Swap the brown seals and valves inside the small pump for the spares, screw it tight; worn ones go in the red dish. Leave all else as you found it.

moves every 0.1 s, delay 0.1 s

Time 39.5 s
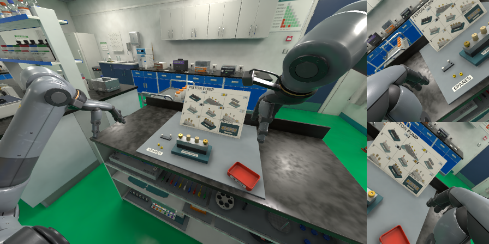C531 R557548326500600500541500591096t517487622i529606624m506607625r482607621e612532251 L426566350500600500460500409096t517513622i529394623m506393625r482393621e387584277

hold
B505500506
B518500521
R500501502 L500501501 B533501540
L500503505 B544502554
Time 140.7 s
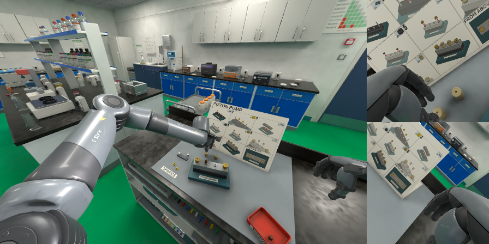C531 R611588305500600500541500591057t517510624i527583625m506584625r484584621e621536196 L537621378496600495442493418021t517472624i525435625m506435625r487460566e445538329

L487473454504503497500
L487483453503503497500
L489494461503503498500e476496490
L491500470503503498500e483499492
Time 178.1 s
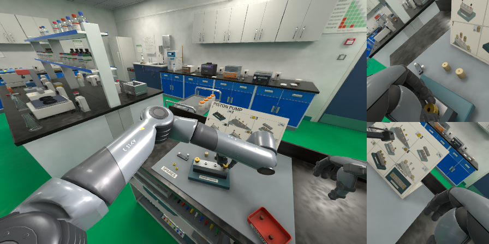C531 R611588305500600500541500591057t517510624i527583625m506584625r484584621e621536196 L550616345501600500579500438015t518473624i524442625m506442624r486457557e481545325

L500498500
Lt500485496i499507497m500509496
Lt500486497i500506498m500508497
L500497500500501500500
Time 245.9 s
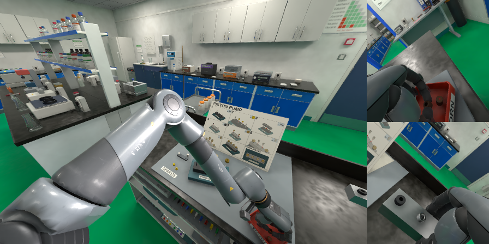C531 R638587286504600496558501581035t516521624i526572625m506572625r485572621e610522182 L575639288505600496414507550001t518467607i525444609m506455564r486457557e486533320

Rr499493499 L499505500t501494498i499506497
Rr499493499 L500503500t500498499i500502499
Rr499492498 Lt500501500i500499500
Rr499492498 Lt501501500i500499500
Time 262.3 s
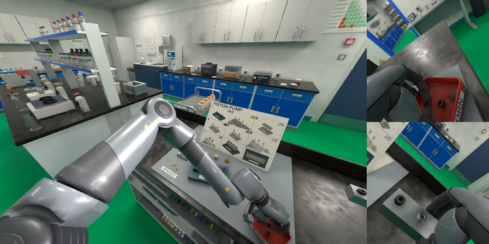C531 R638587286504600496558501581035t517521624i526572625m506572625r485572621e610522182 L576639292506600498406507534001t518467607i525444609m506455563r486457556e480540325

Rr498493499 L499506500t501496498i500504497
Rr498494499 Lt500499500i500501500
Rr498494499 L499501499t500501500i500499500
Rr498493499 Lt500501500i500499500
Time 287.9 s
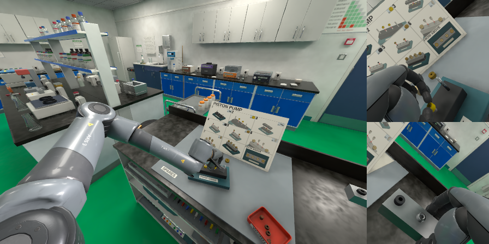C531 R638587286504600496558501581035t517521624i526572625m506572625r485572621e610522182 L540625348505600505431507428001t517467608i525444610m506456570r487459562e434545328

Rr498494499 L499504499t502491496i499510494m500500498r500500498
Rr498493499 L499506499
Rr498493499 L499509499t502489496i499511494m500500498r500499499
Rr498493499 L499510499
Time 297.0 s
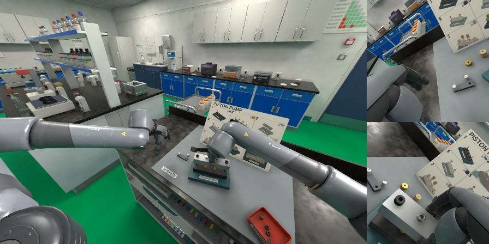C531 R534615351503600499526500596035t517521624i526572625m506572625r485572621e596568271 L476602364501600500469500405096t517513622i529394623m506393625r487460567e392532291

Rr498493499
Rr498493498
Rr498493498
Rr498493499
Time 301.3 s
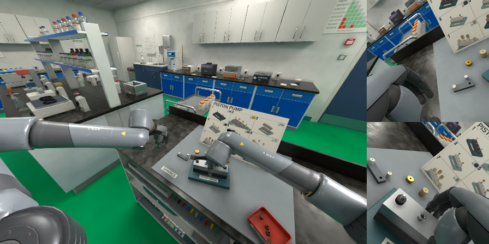C531 R535625352503600499526500596058t517509623i527583625m506585624r484584621e595573270 L476601364501600500469500405034t517479624i526428625m506428625r487460567e392532292

Lt500498500i500501500m500501500r500499500
Li500499500r500500501
Lm500498500r500500501
R500496500 Lm500499500
R500488500
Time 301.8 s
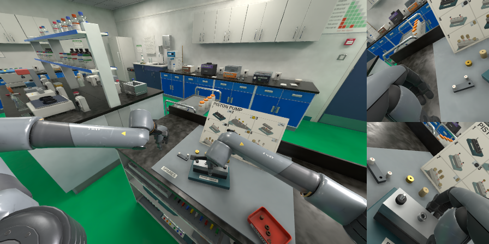C531 R535626352503600499526500596056t517511624i527583625m506583624r484584621e595573270 L476601364501600500469500405031t517477624i526429625m506430624r487460567e392532292

R500477500
R501464500e502488502
R504454498
R511451493500501500500 L500500499
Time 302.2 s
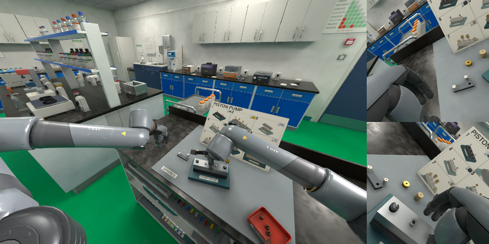C531 R535616352503600499526500596056t517511624i527583625m506583624r484583621e596569271 L476601364501600500469500405032t517477624i526429625m506429624r487460567e392532292

R520453487500503500500 L503501501
R531459481500504500500 L510503505500501500500
R539466476500504501500 L521506510500502500500
R545474473499504501500e530492468 L534510517500503501500e525498535
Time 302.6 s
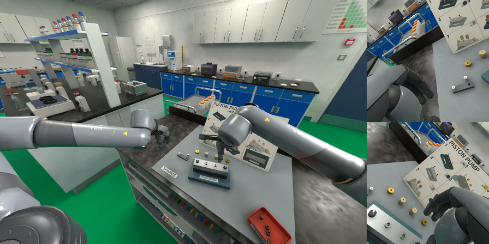C531 R543595346503600500530499595056t517511624i527583625m506583624r484583621e604560267 L479602365501600500468500405032t517477624i526429625m506429624r487460567e394532294

R548479472499505500500e529494463 L545514522500504501500e535499543
R549484471499505500500e528493458 L550517525500504500500e541502543
R550487470499505501500e527492453 L551520525500504500500
R550489469500505501500e524492449 L551521525501505500500
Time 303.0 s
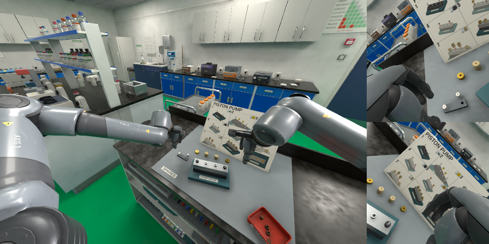C531 R563585334502600500536499593056t517511624i527583625m506583624r484583621e616556250 L496608373500600499463499407032t517477624i526429625m506429624r487460567e408532311

R550491468500504500500e519491447 L549523524501505499500
R550494468499504500500 L545527522501504499500
R549495469499505500500 L538528518501504500500
R549497469500505500500 L525527513501504500500
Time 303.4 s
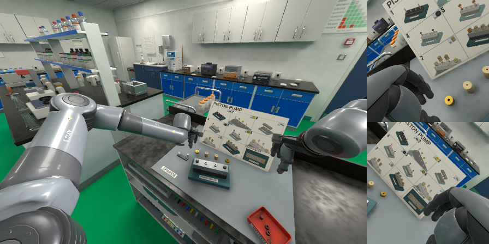C531 R585581320501600500542500591056t517511624i527583625m506583624r484583621e625552227 L517619383499600499457499410032t517477624i526429625m506429624r487460567e428538325

R550498469500505501500 L514522508501504499500
R549499468500505501500 L506516504501503499500
R549500468500504500500 L502510501
R550503468500504500500 L500505500
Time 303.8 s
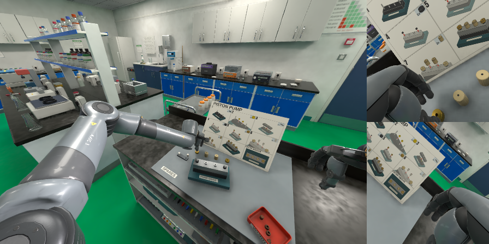C531 R606580306500600500549500587056t517511624i527583625m506583624r484583621e623541201 L526629387499600499452499412032t517477624i526429625m506429624r487460567e437545329

R549505469500505500500
R547507470500505500500 L499500500500501500500
R542509474500505500500
R533510480500505500500
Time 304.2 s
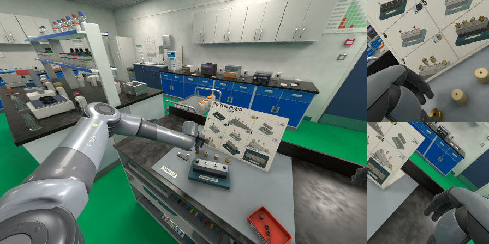C531 R627583293500600500554500584056t517511624i527583625m506583624r484583621e611522184 L526630387500600499451499413032t517477624i526429625m506429624r487460567e437546329

R522511487500504501500
R513510492500503500500
R505509496500502500500
hold
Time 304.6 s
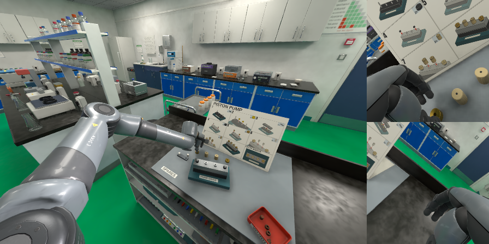C531 R638587286500600500559500581056t517511624i527583625m506583624r484583621e607518182 L526630387500600499451499413032t517477624i526429625m506429624r487460567e437545329

hold
R500500500
hold
L499501501
L497503501501499500500
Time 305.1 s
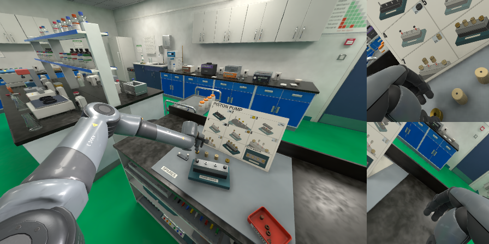C531 R638588286499600500560500580056t517511624i527583625m506583624r484583621e607518182 L526630387500600499451499413032t517477624i526429625m506429624r487460567e437545329

L497505501
L498508501
L499511501
L500513500
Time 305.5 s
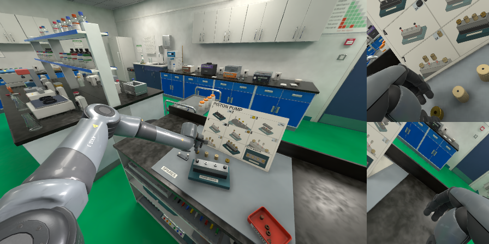C531 R638588286499600500560500580056t517511624i527583625m506583624r484583621e607518182 L525632388500600500452500413032t517477624i526429625m506429624r487460567e437547329

L500511500t500495500i500505500m500504500
L499508500t500494500m500505500
L499504500t500494500i500505500m500505500e501499500
L500501500t500495500i500505500m500505500
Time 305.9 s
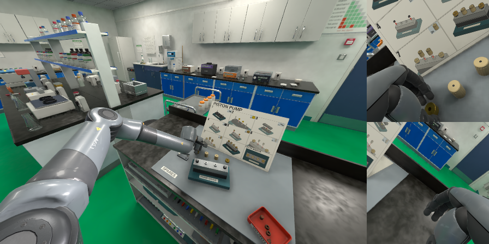C531 R638588286499600500560500580056t517511624i527583625m506583624r484583621e607518182 L525637388500600500452500413025t517474624i525433625m506432624r487460567e437550329

Lt500495500i500505500m500505500
Lt500497500i499505500m500502500
Li500501499
Lt501490497i500504498m500504498r500500498
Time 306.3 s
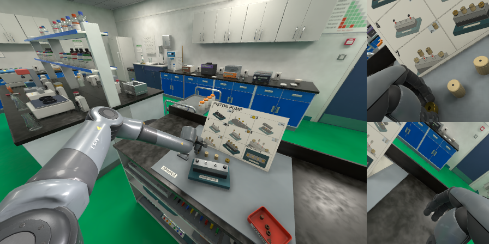C531 R638588286499600500560500580056t517511624i527583625m506583624r484583621e607518182 L525637388500600500452500412017t517471624i525437625m506436625r487460567e438549330

Lt501483495i499507498m500507497r500500497
L500497500500497500500t501486495i499506498r500500497
L500488499500490500500r500500497
L500475497500479500500t501488496r500500497
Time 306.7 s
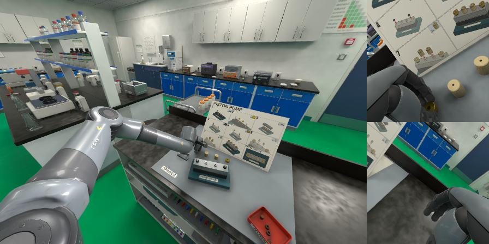C531 R638588286499600500560500580056t517511624i527583625m506583624r484583621e607518182 L525637388500600500453500412015t517468624i525438625m506436625r487460564e438549329

L500460491500467499500r500500497
L498453481500458499500t501486496i499507498m500508497r500500497e511478500
L496454467499454500500t502484495i499508498r500500497e516476500
Re502503499 L494462455499454500500t502482494m500509496e517480500
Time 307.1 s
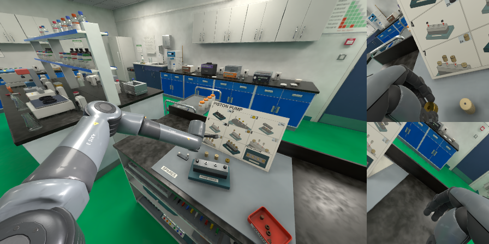C531 R638588286499600500560500580056t517511624i527583625m506583624r484583621e607518182 L524622384501600501497501400015t517469623i525438624m506437625r487460561e440543329

L493475448499453501500r500499498e521489501
L492487449499455501500i499509497r500499498e523496502
L493497458498461501500e521500502
L495504470498470501500e518504502
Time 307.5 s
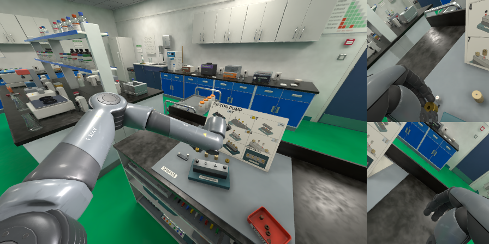C531 R638588286499600500560500580056t517511624i527583625m506583624r484583621e608519182 L520610364501600501562500421015t517468623i525438624m506437624r487459558e447538330

L497508483499483501500r500499499
L498508493499493501500
L499504498
L500501499
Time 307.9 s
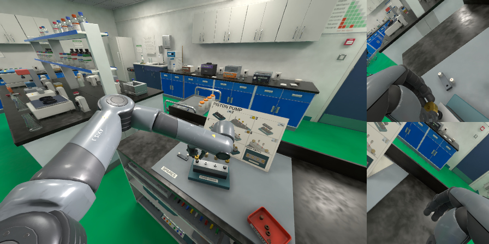C531 R638589286499600500560500580056t517511624i527583625m506583624r484583621e607519182 L518612355500600501582500442014t517468623i525438624m506437624r487458556e451539330

hold
hold
L500501499
L500503499500499500500
L500504499
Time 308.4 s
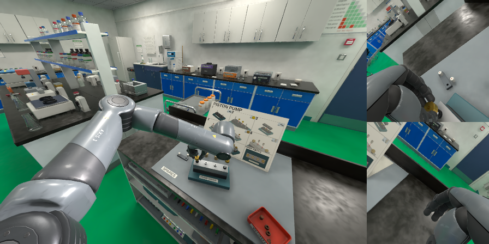C531 R638589286499600500560500580056t517511624i527583625m506583624r484583621e608519182 L518613355500600500582500443014t517468623i525438624m506437624r486458556e452540330

L500504500
L500505500
L499506500
L499505500
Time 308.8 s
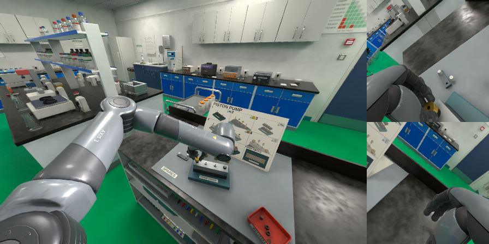C531 R638588286499600500560500580056t517511624i527583625m506583624r484583621e608519182 L519614355500600500582500443014t517468623i525438624m506437624r486458556e452541330

L499503500
hold
hold
hold
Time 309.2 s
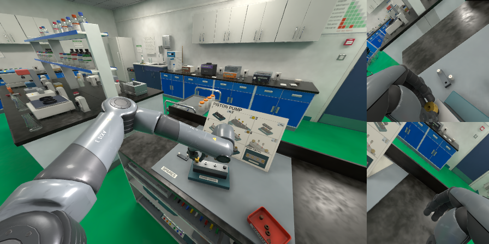C531 R638589286499600500560500580056t517511624i527583625m506583624r484583621e607519182 L519616355500600500582500443014t517469623i525439624m506438624r486458556e453541331

L499502500500513500500
L499502500500528500500
L500502500500542500500e471491496
L500502501500552500500
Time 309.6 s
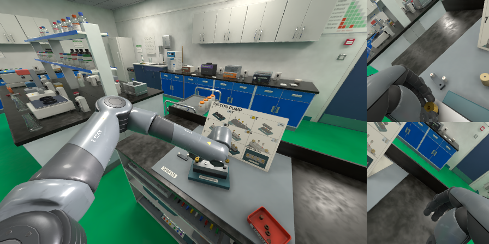C531 R638589286499600500560500580056t517511624i527583625m506583624r484583621e607519182 L519616355500600500564500423014t517469623i525439624m506438624r486458556e449541330

L500502501500557500500e453492489
L500502501500558500500
L500502500500559500500
L500501500500558499500e457496480
